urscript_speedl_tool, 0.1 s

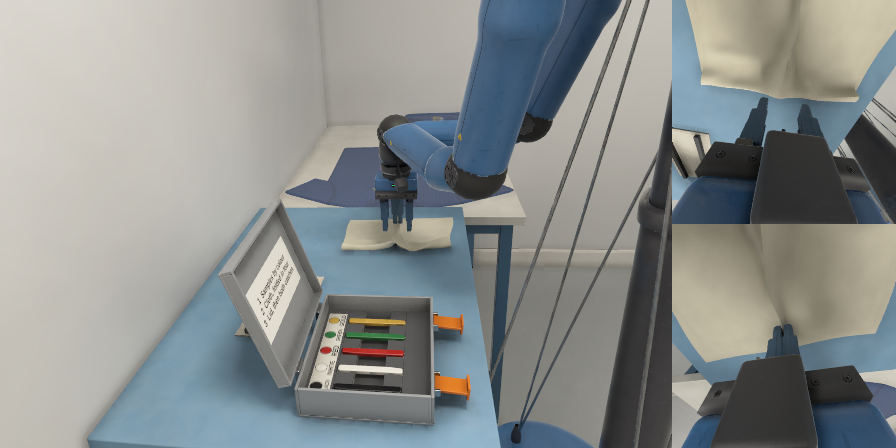R 128 560 1275, 0 100 0, -99 0 13, 3. L 110 508 1118, 0 100 0, 99 0 -16, 45. Base. Camera 579, -3 41 91, 100 7 0

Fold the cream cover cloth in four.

speedl(in_tool([0.000, 0.000, 0.000, 0.00, 0.00, 0.00]), a=5) # right
rq_move(190) # right
speedl(in_tool([0.000, 0.000, 0.000, 0.00, 0.00, 0.00]), a=5) # left
rq_move(134) # left
set_base([0.000, 0.000, 0.00])
